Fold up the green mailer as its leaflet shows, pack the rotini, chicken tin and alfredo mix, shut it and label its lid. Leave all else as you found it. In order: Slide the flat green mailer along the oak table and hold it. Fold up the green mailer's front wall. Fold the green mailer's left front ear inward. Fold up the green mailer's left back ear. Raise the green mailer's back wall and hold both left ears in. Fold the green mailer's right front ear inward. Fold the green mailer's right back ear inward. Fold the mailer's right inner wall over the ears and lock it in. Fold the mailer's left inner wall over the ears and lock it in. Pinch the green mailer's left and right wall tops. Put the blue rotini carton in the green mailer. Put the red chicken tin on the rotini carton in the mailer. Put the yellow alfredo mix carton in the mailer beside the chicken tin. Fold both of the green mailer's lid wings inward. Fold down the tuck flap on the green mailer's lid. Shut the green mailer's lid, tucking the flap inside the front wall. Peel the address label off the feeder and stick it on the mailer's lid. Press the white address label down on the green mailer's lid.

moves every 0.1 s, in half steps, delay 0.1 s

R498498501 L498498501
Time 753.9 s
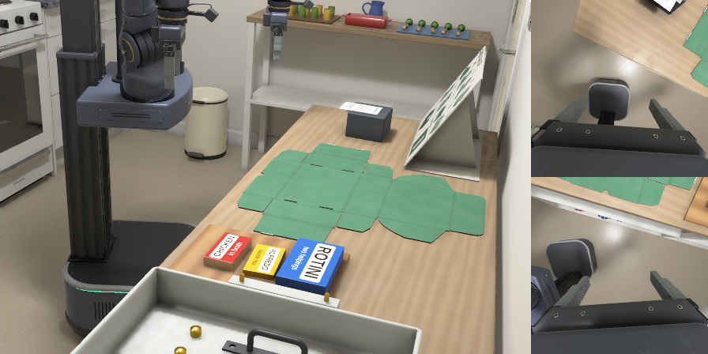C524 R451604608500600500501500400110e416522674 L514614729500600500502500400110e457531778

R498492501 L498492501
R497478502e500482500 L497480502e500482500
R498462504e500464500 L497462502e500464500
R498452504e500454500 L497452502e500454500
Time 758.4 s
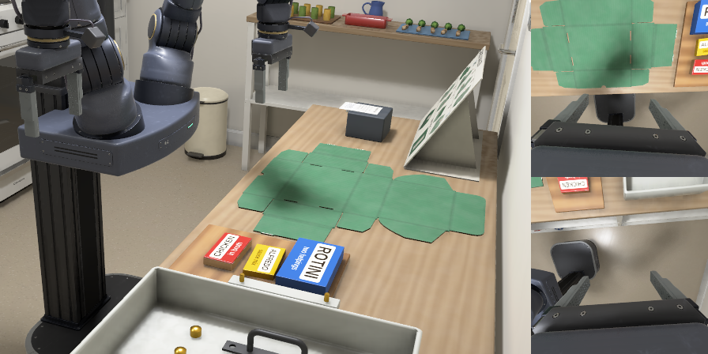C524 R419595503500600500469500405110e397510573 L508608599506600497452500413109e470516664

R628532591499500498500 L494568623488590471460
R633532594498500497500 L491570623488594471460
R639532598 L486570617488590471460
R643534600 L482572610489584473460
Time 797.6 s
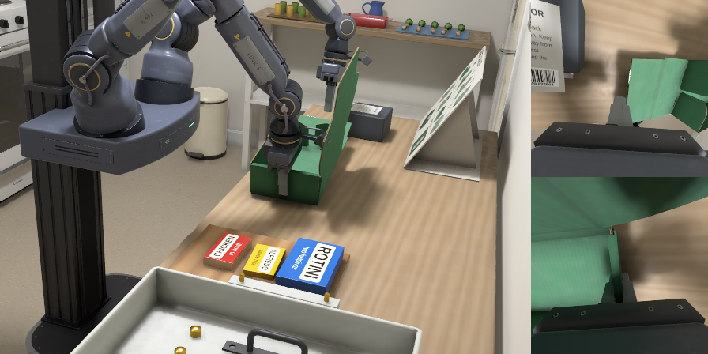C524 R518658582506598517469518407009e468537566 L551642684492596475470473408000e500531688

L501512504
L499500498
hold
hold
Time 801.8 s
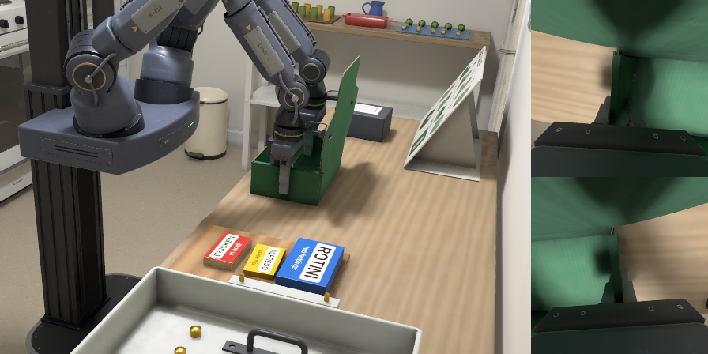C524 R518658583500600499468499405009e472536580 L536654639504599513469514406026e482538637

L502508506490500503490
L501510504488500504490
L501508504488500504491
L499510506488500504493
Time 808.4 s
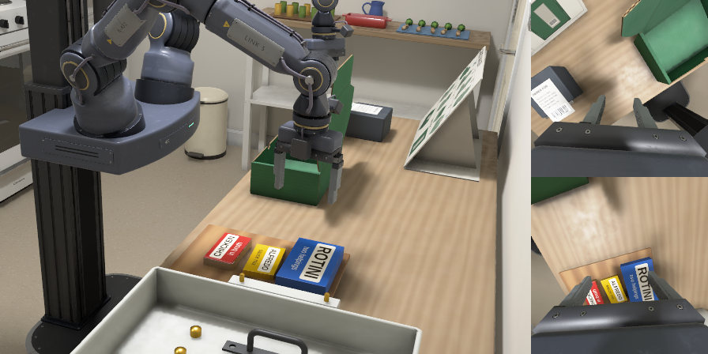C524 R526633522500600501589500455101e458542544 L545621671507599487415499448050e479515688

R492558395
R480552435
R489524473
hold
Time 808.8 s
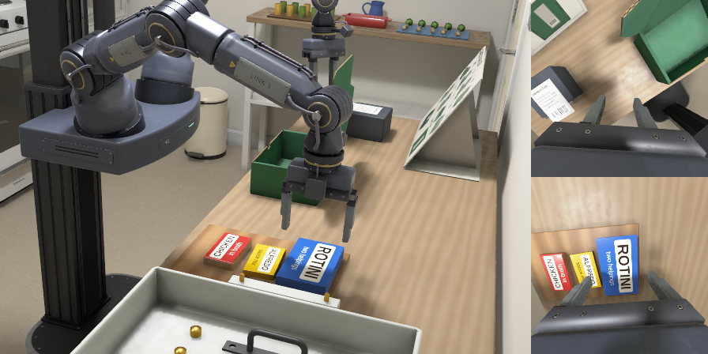C524 R528642501500600501595500468101e462558536 L545621671507599487415499448050e479515688

hold
hold
hold
hold
L498500504
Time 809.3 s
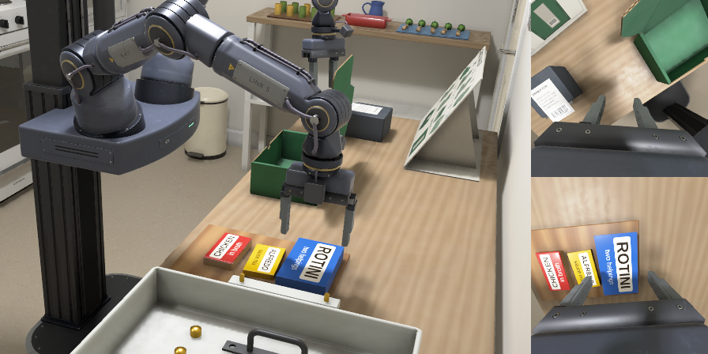C524 R528642501501600501595500468101e462558536 L545621671507599487415499448050e479515688

hold
hold
hold
R498536504
R495574506
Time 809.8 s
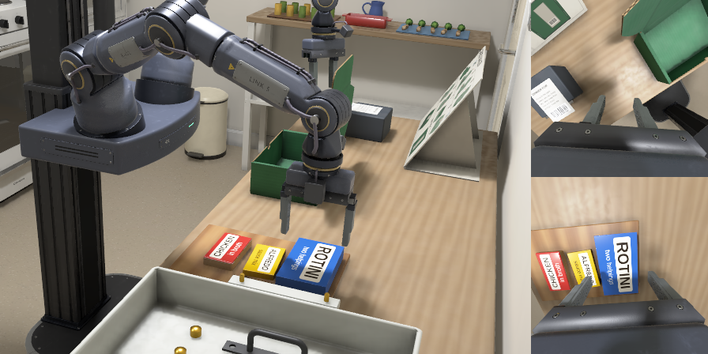C524 R528642501501600500595500468101e462558536 L545621672507599487415499448050e479515688

R495580506
R497558502500500500486
R498530501
R498512501
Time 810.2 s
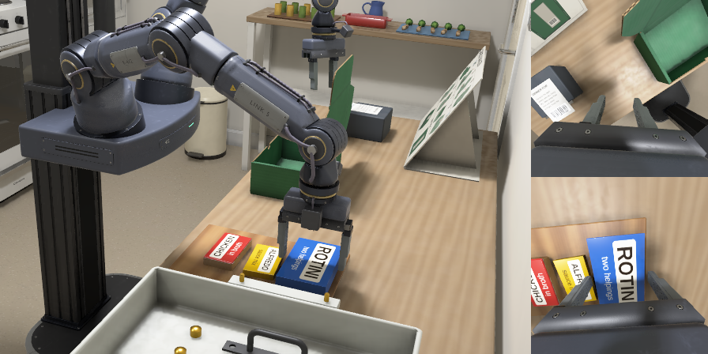C524 R528656502500600501595500468101e464564535 L545621672507599487415499448050e479515688

R498502501
R498504501
hold
R498504501500500500497
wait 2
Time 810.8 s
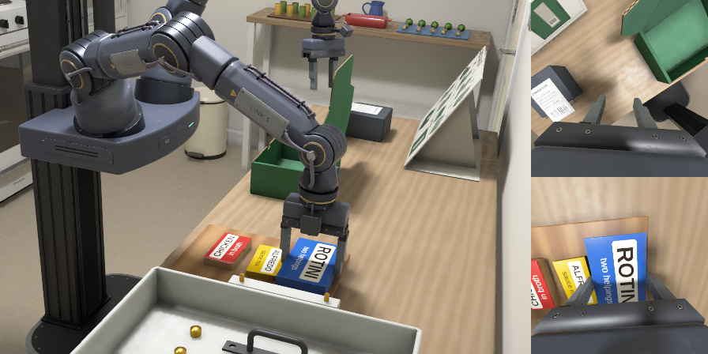C524 R528658502500600501595500468089e465566534 L545621672507599487415499448050e479515688

R498474501
R499438506
R507392522
R508374547
R500404568
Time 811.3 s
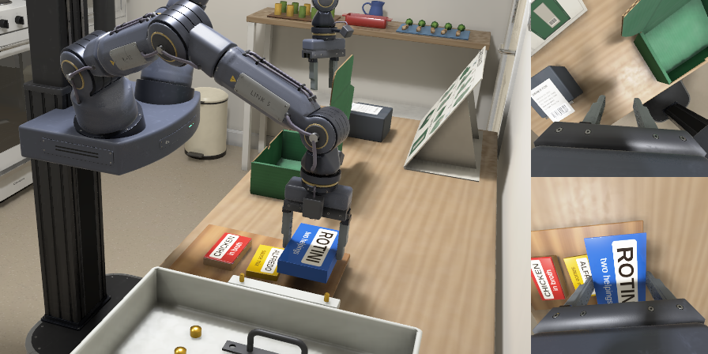C524 R528647503500600501595500468089e463559536 L545621671507599487415499448050e479515688

R479450584
R449482598
R424488607
R407490622500500500500
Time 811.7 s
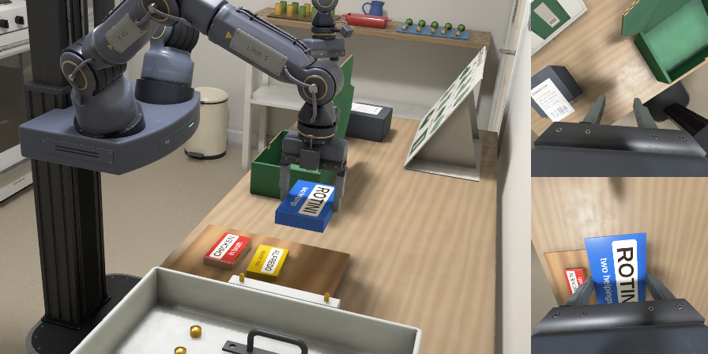C524 R524634520500600500595500468089e456542543 L545621672506599487415499448050e479515688

R403494633
R430496632
R471496626
R510496624
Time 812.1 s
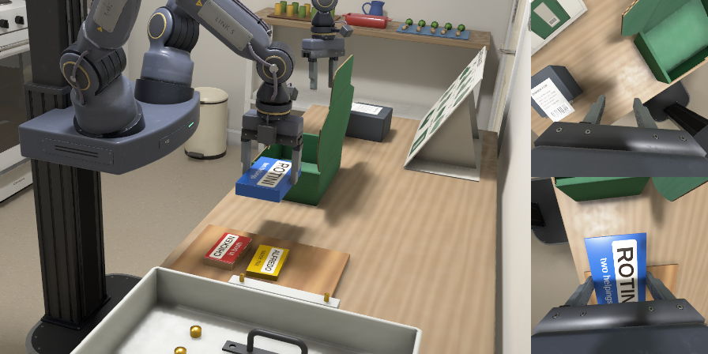C524 R507632545501600500595499468089e444526551 L545621672507599487415499448050e479515688

R531496622
R543496631
R547496633
R548496635500498500500
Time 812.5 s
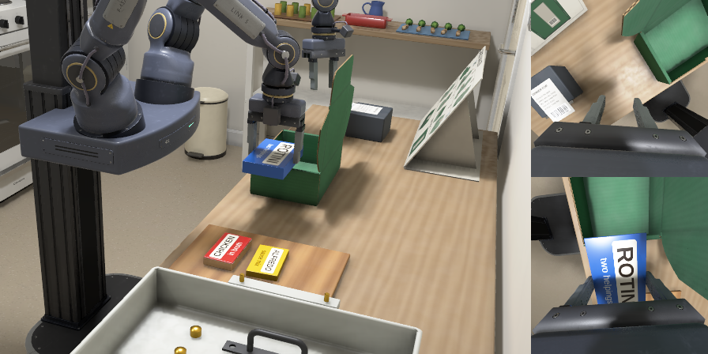C524 R512632572500600500595500468089e450525560 L545621672507599487415499448050e479515688

R549498639
R550506633
R549516626
R534516587
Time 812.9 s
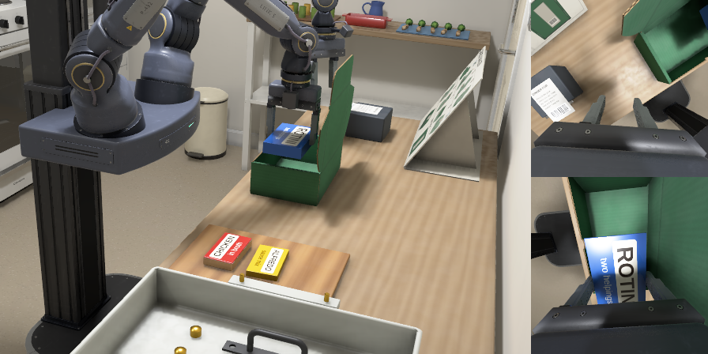C524 R522632600500600500595500469089e463529574 L545621672507599487415499448050e479515688

R515508539
hold
hold
R498498497502500499500
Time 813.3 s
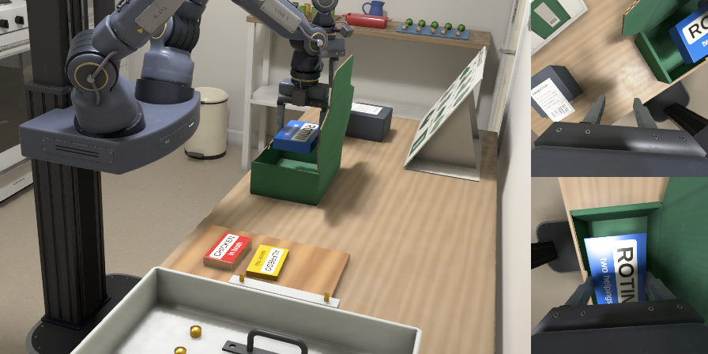C524 R527635612500600500595500469089e469532581 L545621672507599487415499448050e479515688

hold
R497510500
R497546500
R498580497
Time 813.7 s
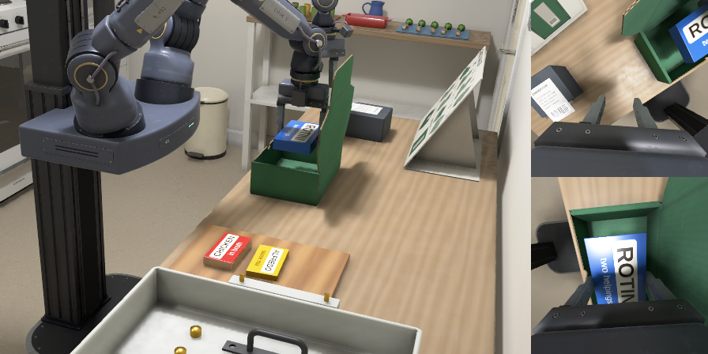C524 R527635612500600500595500469089e469533580 L545621672507599487415499448050e479515688

R498592497
R498584497
R497564500
R497542500499500498519
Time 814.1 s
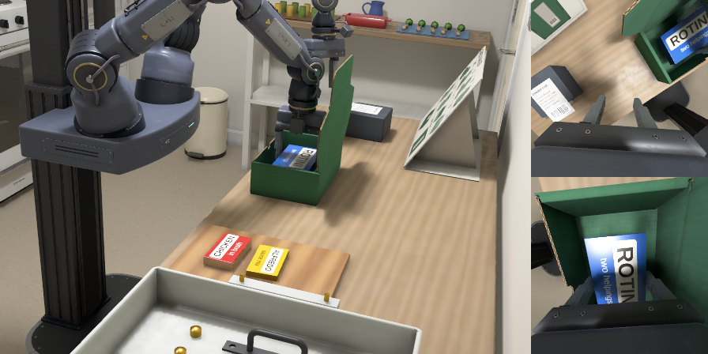C524 R527653612500600500595500469089e477541582 L545621672507599487415499448050e479515688

R498522501
hold
hold
R499498498
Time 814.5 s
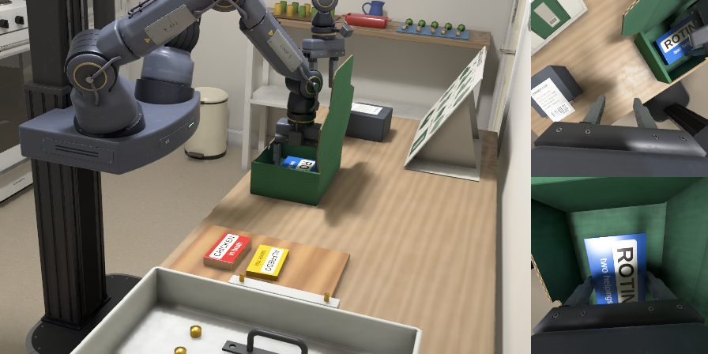C524 R527659612500600500595500469097e479544584 L545621672507599487415499448050e479515688

hold
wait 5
R496498498
hold
hold
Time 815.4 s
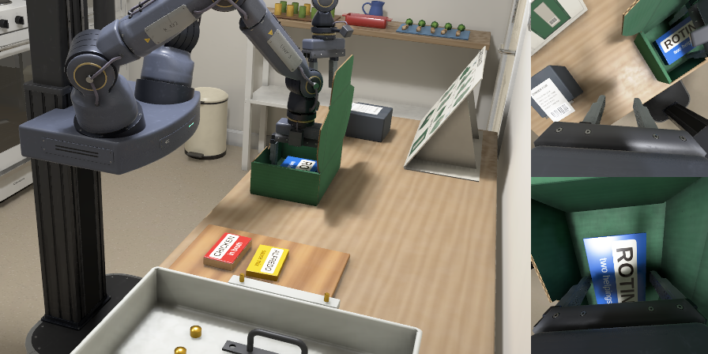C524 R527659611500600500595499469108e479544583 L545621672507599487415499448050e479515688

R499498498
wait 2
R497472500
R497436500500500500491
R491402492
